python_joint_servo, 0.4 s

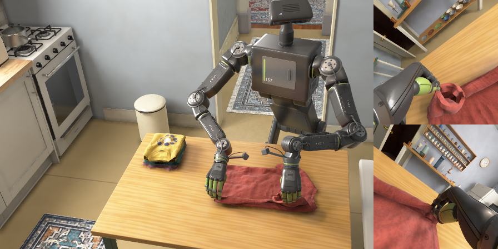R joints 56 24 -85 78 -12 -40 86, 638 -37 36, 49 13 -86, 83 24 51, 0, tips 18 47 121, 22 59 126, 4 54 124, -12 51 122, -27 54 109. L joints 50 35 -49 90 30 -86 58, 577 234 89, -8 -3 -100, -93 -35 9, 0, tips 13 -44 125, 17 -55 126, 1 -51 127, -13 -47 122, -28 -49 109. Torso joints 442. Base. Camera 1804 674 1352, -67 -48 -56, -53 84 -9
right.servo_j([0.980, 0.414, -1.483, 1.366, -0.202, -0.697, 1.495])
right.gripper.move(0.000)
right.move_thumb(0.018, 0.047, 0.121)
right.move_index(0.022, 0.059, 0.126)
right.move_middle(0.004, 0.054, 0.124)
right.move_ring(-0.012, 0.051, 0.122)
right.move_little(-0.027, 0.054, 0.109)
left.servo_j([0.875, 0.608, -0.855, 1.574, 0.520, -1.506, 1.012])
left.gripper.move(0.000)
left.move_thumb(0.013, -0.044, 0.125)
left.move_index(0.017, -0.055, 0.126)
left.move_middle(0.001, -0.051, 0.127)
left.move_ring(-0.013, -0.047, 0.122)
left.move_little(-0.028, -0.049, 0.109)
torso.move(0.442)
base.move(0.000, 0.000, 0.000)

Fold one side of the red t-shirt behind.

right.servo_j([1.012, 0.399, -1.502, 1.339, -0.119, -0.690, 1.454])
right.move_thumb(0.019, 0.064, 0.112)
right.move_index(0.020, 0.044, 0.119)
right.move_middle(0.005, 0.049, 0.122)
left.servo_j([0.971, 0.537, -0.837, 1.238, 0.688, -1.361, 0.691])
left.move_thumb(0.019, -0.077, 0.110)
left.move_index(0.020, -0.036, 0.118)
left.move_middle(0.004, -0.040, 0.121)
